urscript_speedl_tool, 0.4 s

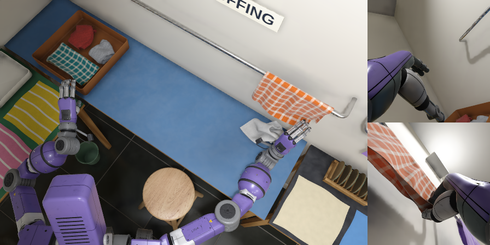R 465 1045 393, 75 -32 59, -25 -95 -19, 0, tips 15 39 125, 21 50 126, 5 50 127, -13 47 121. L -425 1081 538, -4 44 90, 2 90 -44, 93, tips 15 7 124, 21 -100 126, 4 -100 126, -13 -100 122. Base. Camera 2126, 1 93 35, 100 -1 0

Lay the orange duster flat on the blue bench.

speedl(in_tool([-0.020, 0.026, -0.062, 0.50, 0.15, 0.03]), a=5) # right
rq_move(255) # right
set_thumb([0.000, 0.000, 0.000]) # right
set_index([0.000, 0.000, 0.000]) # right
set_middle([0.000, 0.000, 0.000]) # right
set_ring([0.000, 0.000, 0.000]) # right
speedl(in_tool([0.000, 0.000, 0.000, 0.00, 0.00, 0.00]), a=5) # left
rq_move(10) # left
set_thumb([0.000, 0.000, 0.000]) # left
set_index([0.000, 0.000, 0.000]) # left
set_middle([0.000, 0.000, 0.000]) # left
set_ring([0.000, 0.000, 0.000]) # left
set_base([0.000, 0.000, 0.000])
